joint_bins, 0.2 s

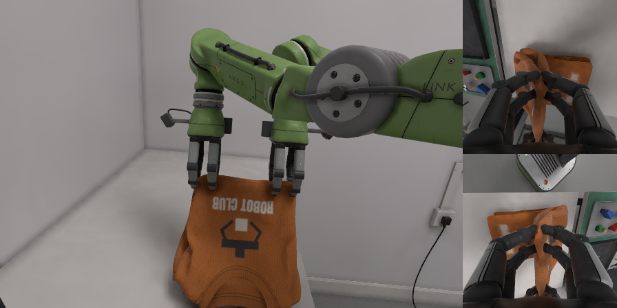R joints -37 -1 67 41 138 141 27, 419 117 198, -16 14 -98, -74 64 21, 2, tips 18 -9 144, 18 8 143, -18 10 144, -18 -9 143. L joints 1 2 72 29 112 147 -103, 522 238 198, -17 13 -98, 74 -63 -21, 0, tips 19 9 144, 18 -7 143, -18 -9 144, -18 9 144. Torso joints 786. Base. Camera 100 516 435, 74 -60 -32, -61 -79 7

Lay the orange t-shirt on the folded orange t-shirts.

132 130 120 129 133 120 128 0 128 128 128 128 128 128 128 128 128 128 128 128 125 140 109 131 135 120 139 0 128 128 128 128 128 128 128 128 128 128 128 128 128 128 128 128
